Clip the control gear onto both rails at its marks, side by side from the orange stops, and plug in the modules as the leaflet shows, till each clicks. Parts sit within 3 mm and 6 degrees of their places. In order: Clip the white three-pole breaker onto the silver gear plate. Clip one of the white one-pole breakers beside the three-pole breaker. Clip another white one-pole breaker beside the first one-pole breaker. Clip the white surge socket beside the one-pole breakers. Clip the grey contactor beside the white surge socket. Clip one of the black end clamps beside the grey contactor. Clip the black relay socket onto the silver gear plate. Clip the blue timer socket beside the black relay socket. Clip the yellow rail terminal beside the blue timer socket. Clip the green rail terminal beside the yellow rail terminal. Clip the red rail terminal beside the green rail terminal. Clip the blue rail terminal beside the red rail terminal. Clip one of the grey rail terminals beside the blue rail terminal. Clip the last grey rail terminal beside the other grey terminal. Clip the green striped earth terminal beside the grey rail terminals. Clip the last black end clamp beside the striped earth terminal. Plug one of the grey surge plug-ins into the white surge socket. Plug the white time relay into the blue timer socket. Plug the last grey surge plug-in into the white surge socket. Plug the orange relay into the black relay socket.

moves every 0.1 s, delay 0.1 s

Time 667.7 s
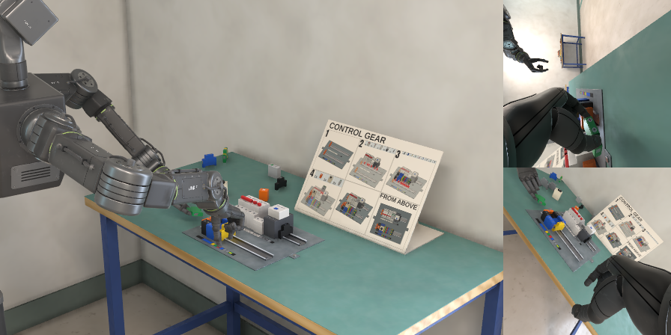C521 R483708674500600501554500584021t512516604i512562605m505537562r491534556l482533550e438640591 L451731779564576510478506597017t512481604i513441605m506463558r492466552l483467546e369643811

L499451506490472525500t501487497i502514496m500500497r500500498
L499456507489473524500t501485496i501515496r500500498l500499498e515438485
L499461508488475521500t501484496i501515496m500500498r500500498e508454488
L499466507488477519500m500499498r500499498e503467491
L499471509486475519500t502484496l500499499e500477494
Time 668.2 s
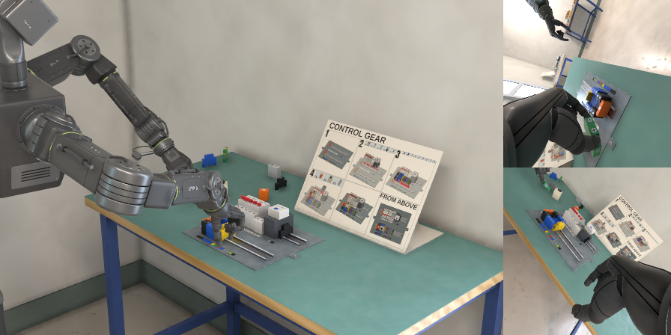C521 R483708674500600501554500584021t512516604i512562605m505537562r491534556l482533550e438640591 L450712781529595514440507580016t511481604i513441605m506463553r492466548l482466544e373620807

L499475509482472521500t502488497i502512497e500483495
L499483511479470521500t501493499i501507499r500499499e499492498
L498493511476468520500i501506499e500503501
L497506512474468518500t501493499m500500501e497518507
L496517512472468515500i501507498r499500500l500500501e493532512
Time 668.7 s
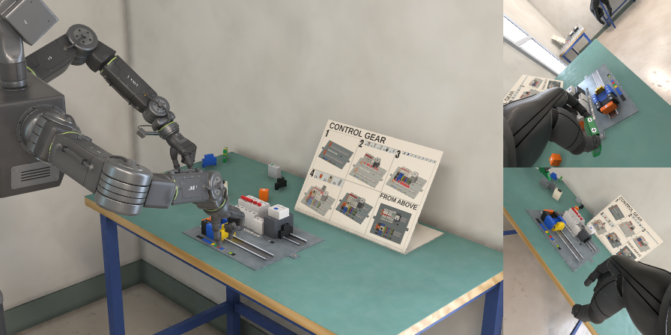C521 R483708674500600501554500584021t512516604i512562605m505537562r491534556l482533550e438640591 L449707784502600495415505552017t511481604i513441605m506462553r492465547l482465543e372617807

L495527512471469512500t501491498i501509498e487546516
L495534513471469510500t501489498i501511498r500499500e484554516
L494538513470469507500t501487497i501512497m500500499l500500499e480559514
L494541512469469504500t501486496i501514496
L493541511471472501500t502484496i502515495
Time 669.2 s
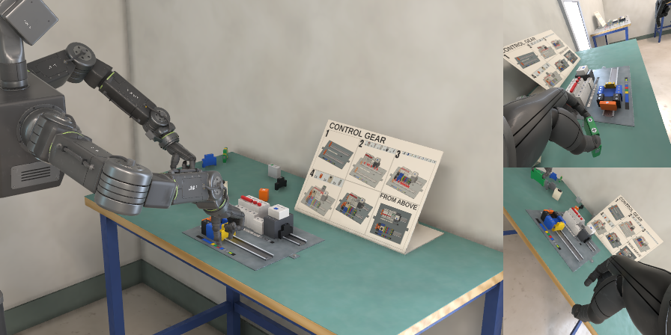C521 R483708674500600501554500584021t512516604i512562605m505537562r491534556l482533550e438640591 L447720788498587451400501506017t511481604i513441605m506462553r492464547l482465543e366637812

L494539510475475499500i502515496
L494533508482481499500
L495526505488487498500
L497516503493492499500
L498508501t502485496
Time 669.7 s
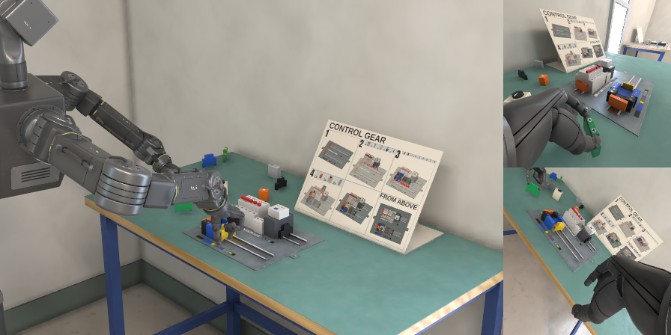C521 R483708674500600501554500584021t512516604i512562605m505537562r491534556l482533550e437640591 L446731790513572432402500481016t511481604i513441605m506462553r492464547l481465543e360655813

Lt501490498i501509498
Lt501494499i501506499
Lm500500501l501500501
hold
L499500499501500500500
L499501498503499500500
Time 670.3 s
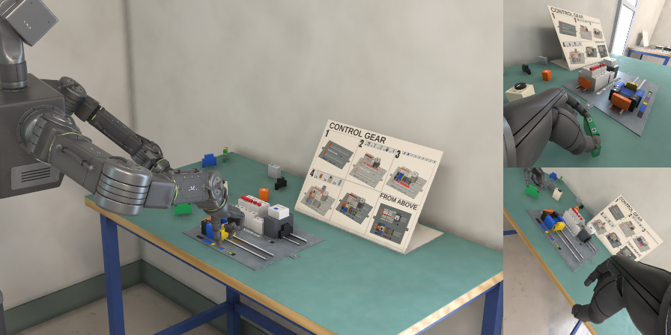C521 R483708674500600501554500584021t512516604i512562605m505537562r491534556l482533550e438640591 L446733790515571431402500479017t511481604i513441605m506462553r492464547l482465543e359656812

L499503498504498501500
L499504498505498502500
L499506498504498502500
L499505498
L499505499
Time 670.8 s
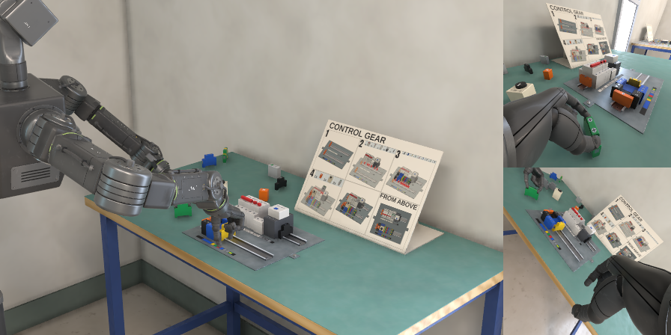C521 R483708674500600501554500584021t512516604i512562605m505537562r491534556l482533550e438640591 L446735789515575435403499476017t511481604i513441605m506462553r492464547l482465543e360656812

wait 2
Lt500492498i501508498r500501500
Lt500490498i501510498
Lt500488498i501512497
Lt500486497i501514496m500500499r499499499
Lt500484496i501516495l500500499
Le505497499
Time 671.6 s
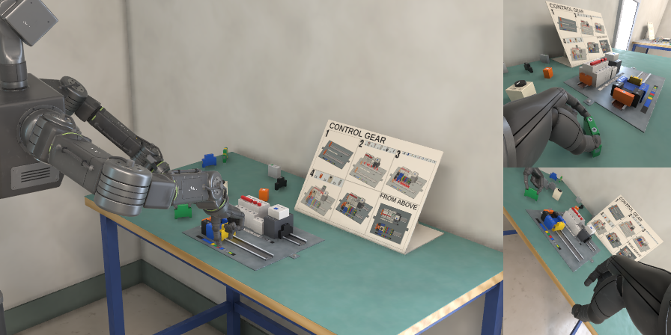C521 R483708674500600501554500584021t512516604i512562605m505537562r491534556l482533550e438640591 L446735790515575436403499476017t512481604i513441605m506462553r491464547l482465543e360656812

Lt500487497i502513497
L499500500t500495499i501505499l500500501
L499499500t500501500i500499500
Lt500501500i500499500
L499498500t500502500i500498500
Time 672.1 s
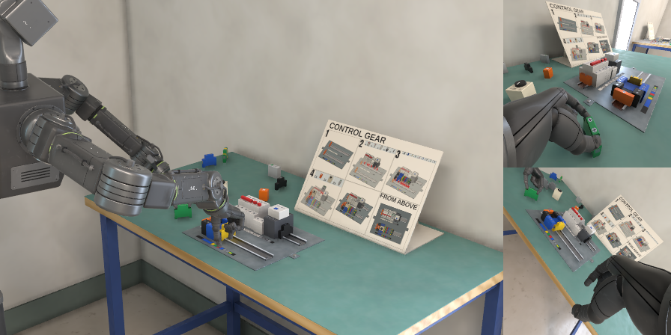C521 R483708674500600501554500584021t512516604i512562605m505537562r491534556l482533550e438640591 L446735790515575436403499476019t512483604i512440605m506462553r491463547l481465543e361655812

L499497500t500502500i500498500
Lt500505500i500495500m500500501r500501501
L499493499501500500500i500495500m500501505l501501502
L499488499503500501500m500502506r500501503l500501502
L499474499508501502500t501501500m500501506r500502506l501501505
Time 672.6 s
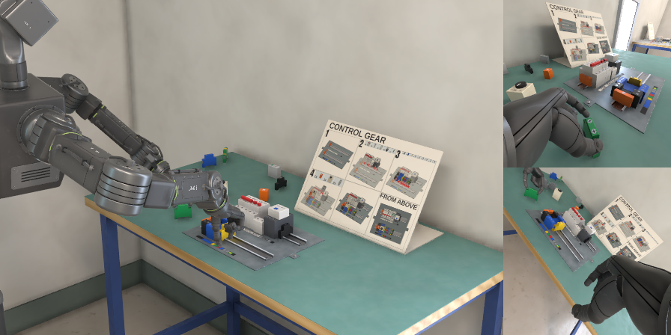C521 R483708674500600501554500584021t512516604i512562605m505537562r491534556l482533550e438640591 L446733789515576437403499476026t512488604i512434605m506464558r491465549l482466545e361653813

L500460498513501503500m500500505
L500459498515501503500r500500503
L499466498515501503500r500500502
L499475498514501503500l500500501
L500478498513501503500
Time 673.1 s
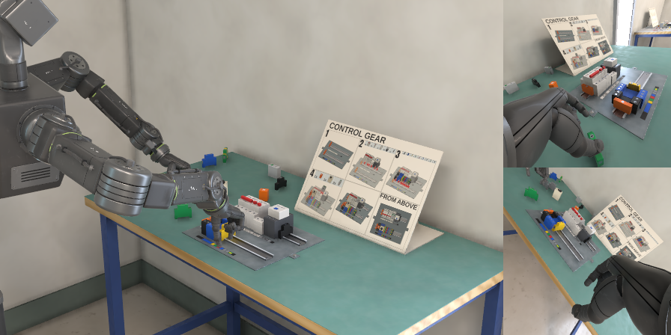C521 R483708674500600501554500584021t512516604i512562605m505537562r491534556l482533550e438640591 L446721789511586451403500477027t513488604i512434605m506463562r491466554l482467549e364634813

L501480499513500502500r500500501
L500486499516500504500e513473491
L499499497524501506500e511491494
L497516495529502508500e508512498
L495533494531502510500e510534499
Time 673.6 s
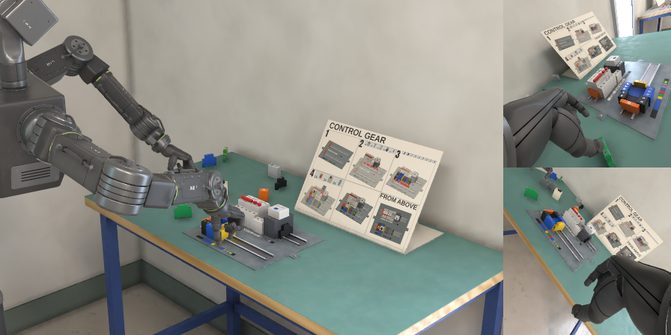C521 R483708674500600501554500584021t512516604i512562605m505537562r491534556l482533550e438640591 L447719789506598479403501477027t513488604i512434605m506463562r491466555l482467550e368626811

L496539495526502508500e511542499
L498534497518501504500e509539497
L499523498511501502500e504529498
L499512499e501517499
Le501508499
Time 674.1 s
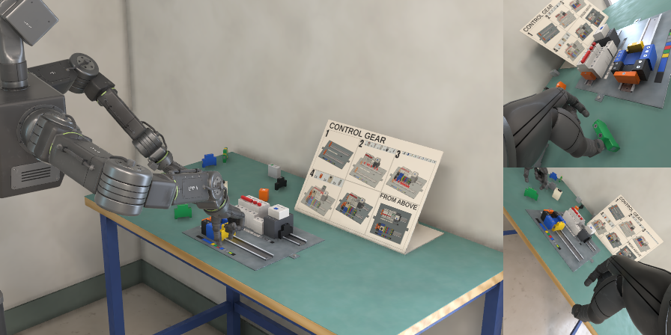C521 R483708674500600501554500584021t512516604i512562605m505537562r491534556l482533550e438640591 L447730789500600500402499479027t513488604i512434605m506463562r491466555l482467550e370639810

hold
hold
hold
L498505500500499499500
L498510499500498499500
L498514499500497499500e497518500
